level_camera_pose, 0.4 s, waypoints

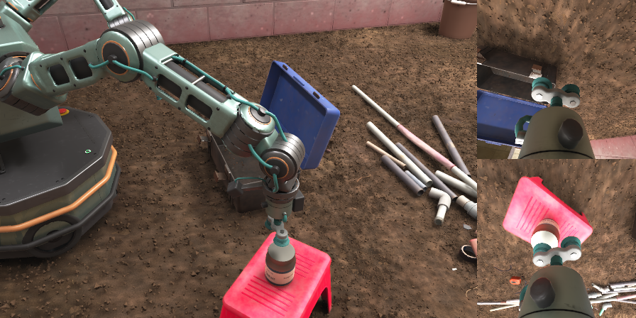R 79 571 533, 1 100 -1, -30 2 95, 40. L -297 619 1273, 34 94 6, -31 5 95, 40. Camera 904, 0 58 81, 100 0 0
R520643383501600499470502595040 L426655568534594506469505595040

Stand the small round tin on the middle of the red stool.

R520629383501600499470502595040
